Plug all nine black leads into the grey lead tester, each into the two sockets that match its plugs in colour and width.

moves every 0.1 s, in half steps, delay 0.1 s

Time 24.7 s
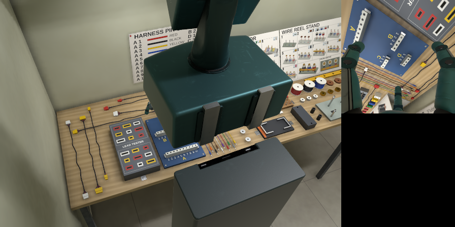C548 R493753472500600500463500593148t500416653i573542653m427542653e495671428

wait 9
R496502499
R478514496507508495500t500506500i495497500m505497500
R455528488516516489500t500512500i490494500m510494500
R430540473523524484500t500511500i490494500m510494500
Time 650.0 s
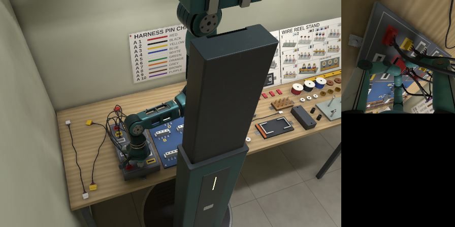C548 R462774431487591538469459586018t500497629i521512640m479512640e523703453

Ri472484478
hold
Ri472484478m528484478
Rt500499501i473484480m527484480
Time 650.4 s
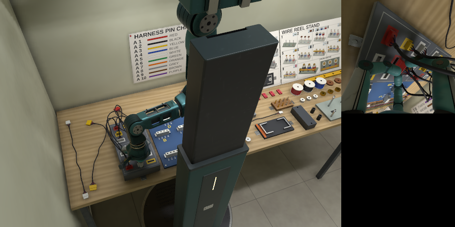C548 R462774431487591538469459586018t500497629i521512640m479512640e523703453

Ri474485480m526485480
R502504498504500499500i474485481m526485481
R507508495508498501500t500499501i475485482m525486482
R505508495506498501500t500499501i475486482
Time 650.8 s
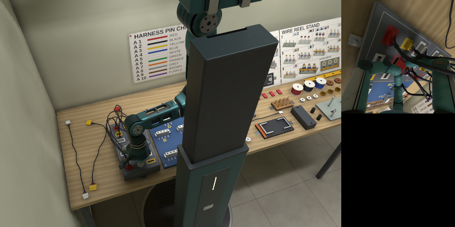C548 R463774431487591540469458586018t500497629i521512641m479512641e523703453

R505508497t500499501i476486483m524486483
R503506496492500497500t500499501
R503504494485500493500m523487483
R503502494481500490500i477486484
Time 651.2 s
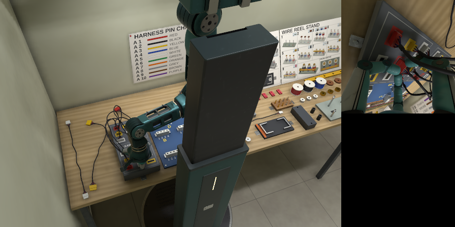C548 R463775430486590540469457585019t500496631i521512641m479512641e523703453

R503502494479500490500t500499500
R503502494479500490500m523487484
R503502494481500492500
R503504496487500496500t500501500i476486483m524486483
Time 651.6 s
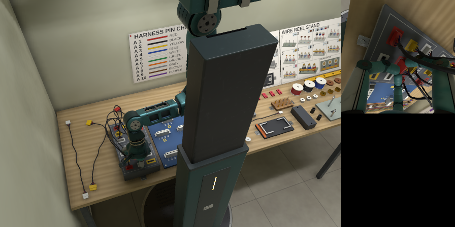C548 R464775429491596527467472590019t500495631i521512641m479512641e523703453

R503504496t500501499i475485482m525486481
Rt500501499i474485481
hold
Ri475486482m525486482
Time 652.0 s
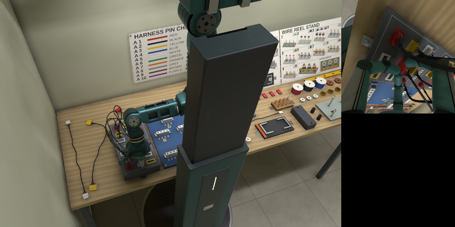C548 R464775429493597522467477591019t500495630i521512641m479512641e524703452

hold
hold
hold
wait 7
R502502498506500499500
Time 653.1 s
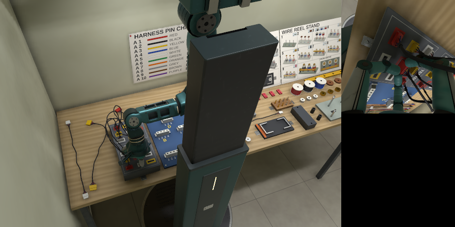C548 R464775429493597522467477591019t500496630i521512641m479512641e524703452

R502498498514500503500
R502498500517500505500
R500498500519500506500
R500498500517500505500m524486482
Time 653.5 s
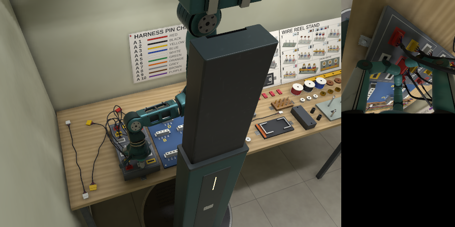C548 R464774429490594532467467589019t500496630i521512641m480512641e523703453

R500498500511500504500
R498498500506500501500t500500501i476486482
Ri476486483
hold
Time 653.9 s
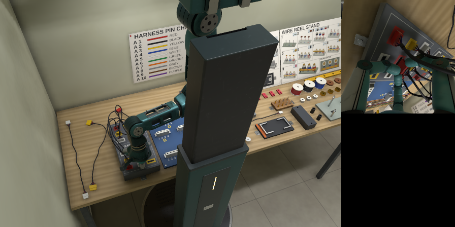C548 R464774429488591539468459586019t500495631i521512641m480512641e522703453

Rm523487483
Rt500499500i477487484m523487484
R502502500498498500500m522487484
R502504498496498499500i477487485
R502508498i477487484
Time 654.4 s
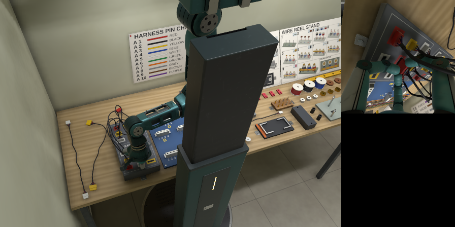C548 R464774429488592538467460586019t500495631i521512641m480512641e522703453

R500510500498500500500i476486483m523487483
R500508498491500496500t500501500
R503506496481500490500t500501499i475486482m524486482
R503506496481500490500
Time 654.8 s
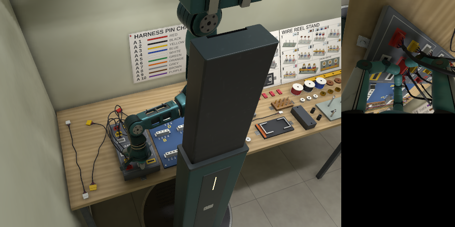C548 R464775428489594533467466588019t500495631i522512641m479512641e523703453

R503506496483502491500
R503504494485502491500m524486483
R503504494487500494500t500500501
Rm524486482
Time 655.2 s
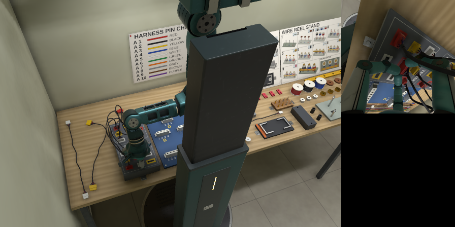C548 R464775428494598521466478592019t500496630i521512641m479512641e523703452

R502506498496500497500
Ri476486483m523487483
Rt500499500i476486484m523487484
Ri477487484
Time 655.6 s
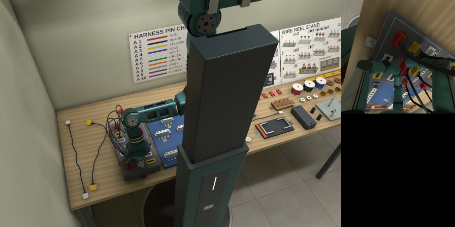C548 R464775428495598519466480592019t500495631i522512641m480512641e523703452

Rm522487484
hold
Ri476486483m523487483
Rt500501499i475486482m524486482
hold
R503504496
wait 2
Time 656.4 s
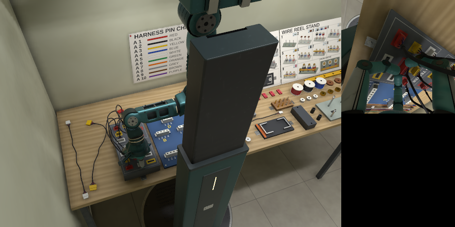C548 R464775428495598519466480592019t500495630i522512641m480512641e523703452

R500508498504500501500
R500510500509500504500
R500514498
R500516498
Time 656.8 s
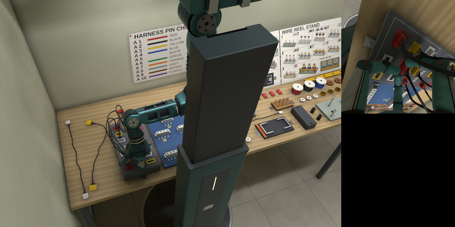C548 R464775428493597523467476591019t500495630i521512641m479512641e523703452

R500516500
R500518502m525486482
R500520502t500501500i474485482
R500522502i474485481m526485481
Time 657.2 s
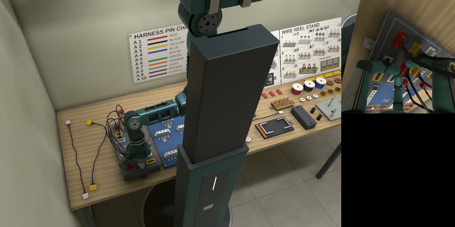C548 R464776428492597523467475591019t500495630i521512640m479512640e523703452

R500520502
R500520502
Ri475485482m525485482
Rt500499500
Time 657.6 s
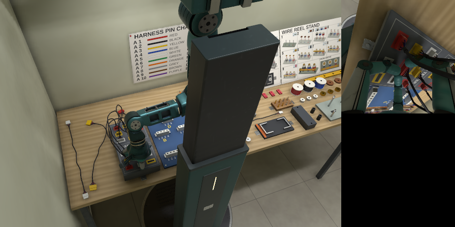C548 R464777427491597523468475591018t500496630i521512641m479512641e523703453

Ri475486483m524486483
Ri476486483
hold
Rt500494503i482490488m517490488
R500516502496498491500t500483506i495497494m505497494
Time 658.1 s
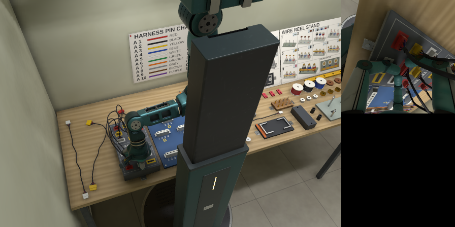C548 R464777427491597523468475591019t500495630i521512640m479512641e524703453

R499516504492498490500t500476506i504502496m495503496
R500514502490498490500t500481504i506503497m494504497
R500512502492500490500t500485504m493504498
R500510500491500492500t500488504i506504500m497502499
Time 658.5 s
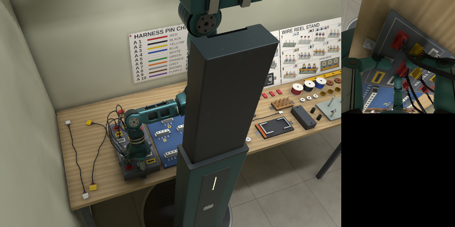C548 R464777428494598517467482593037t500475634i523513635m475515637e524703452

Rt500488504i505503501m499500500
R498508498t500489504i505503501
Rt500489505
Rt500489506
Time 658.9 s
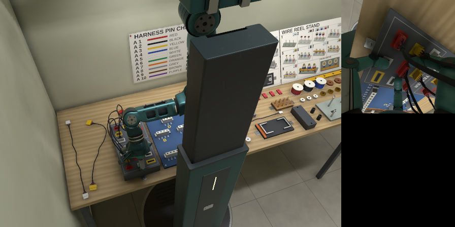C548 R464778428496599513466487593045t500472633i528516636m473516636e523703452

R501502496504500499500t500489506i501500501
R501480494513500504500t500488507i500500501
R504458491521500510500
R517462483517500507500t500498501i498499500
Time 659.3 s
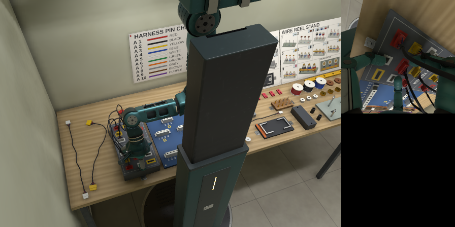C548 R464775428494598518467481592052t500462639i529517637m473516636e523703452

R535480476t500507498
R553488475t500508497i498499500
R567488480
R574486495t500503499
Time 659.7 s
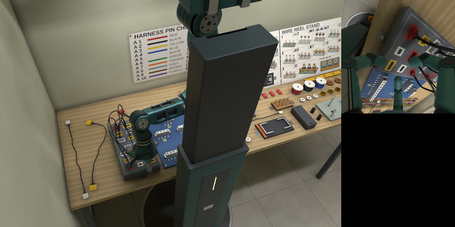C548 R473770423492597524467475591047t500467637i528516637m473516636e528703456

R573484511
R547490511
hold
R500500500
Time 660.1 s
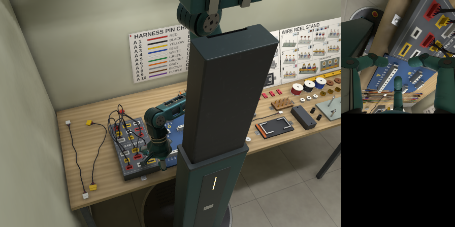C548 R485767424492597524467475591046t500469637i527516637m473516636e537700464

hold
R502498502i499499500m501499500
R520490514498492500500i497498499m502499499
R539478530498484498500t500504498i492496496m507496497
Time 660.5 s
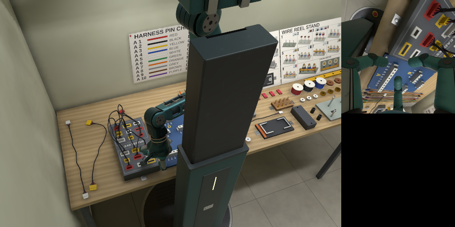C548 R485766424492597523467475591045t500469637i526515637m474515636e537700465

R560464550499472496500t500501500i499500500m500500501
R569458566503464496500i502501501m499501501
R565460579510458500500
R550464591520452504500t500499500
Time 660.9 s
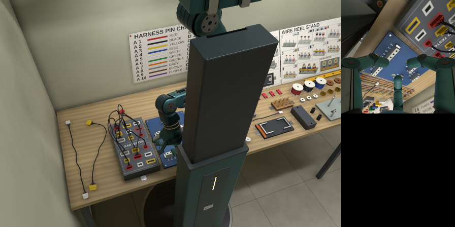C548 R498759436489597522446476581041t500471637i524514636m475514636e550694470

R533472596530450503500
R516482599538452503500
R500488600540454501500
R490490598543456500500
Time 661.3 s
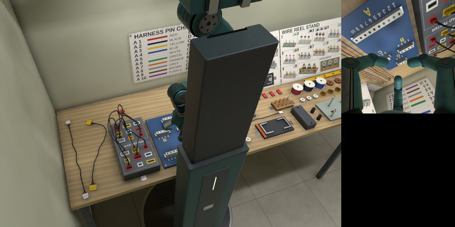C548 R505753457476590536423460549043t500470637i525515636m475515636e564686472

R485492593548460495500
R478494589548462491500
R468498584547464486500
R463500579548466480500
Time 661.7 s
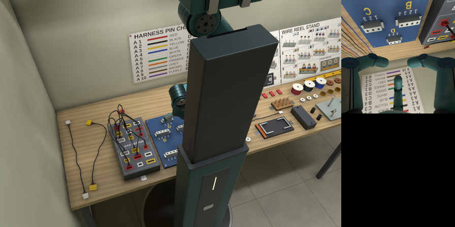C548 R501751477467577554411455509043t500470637i525515636m475515636e568685465

R456502575549468474500
R448506572546472470500
R436512570541472465500
R426518570538470460500
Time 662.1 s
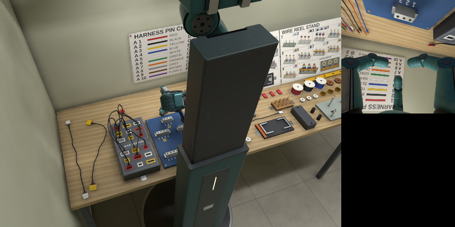C548 R492752493466564570406477476043t500470637i525515636m475515636e560692455

R422522569530468457500
R421522567522466455500
R424524559516464456500
R428524550510460455500
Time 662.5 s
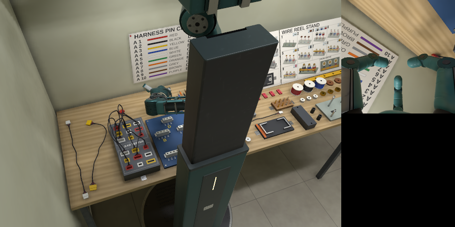C548 R476756508469560573413513452043t500470637i525515636m475515636e542700447

R432522538508456457500
R436520527505454460500
R441522514503454462500
R442520504503452462500
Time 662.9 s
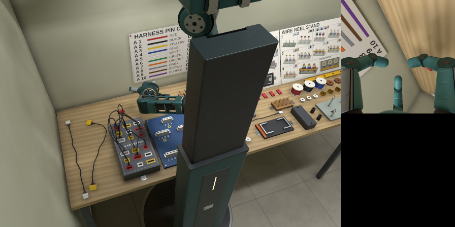C548 R463762515466568566442540429043t500470637i525515636m475515636e530702446

R446520494503450462500
R451520489505450464500
R456522486504450466500
R457524482504450466500
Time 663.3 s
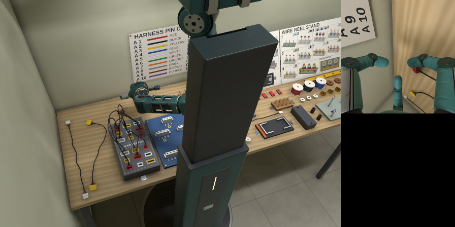C548 R452766513465576555484553416043t500470637i525515636m475515636e525703447

R459526478504450468500
R462528477504450468500
R464528475506450469500
R468528474507450471500
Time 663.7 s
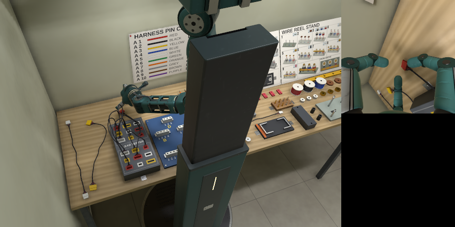C548 R443772509467583544529554421043t500470637i525515636m475515636e522703448

R477522480504462478500
R486514487502476488500
R493506493501488496500
hold
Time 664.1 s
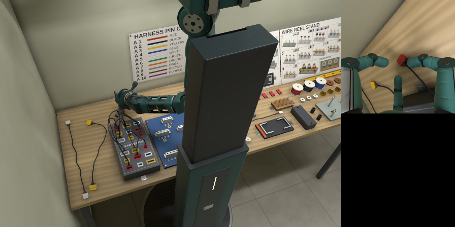C548 R438777504469586539555550433043t500470637i525515636m475515636e520703449

hold
hold
R493516507495500495500
R486532512490498490500
R485536516489498492500
